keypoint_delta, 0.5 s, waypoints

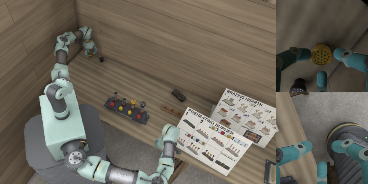R 270 1242 473, -1 100 0, -94 -1 -34, 36, tips 0 -26 146, 23 13 146, -23 13 147. L -272 1336 1337, 4 100 9, -57 -5 82, 41, tips 0 30 146, 24 -14 145, -25 -14 145. Base. Camera 2232, 8 81 58, 99 -10 0

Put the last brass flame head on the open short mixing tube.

R500500500504500501495500498t500500500i500500500m500500500 L500517501498499504504500497t500500501i502499501m499499502 B500500500
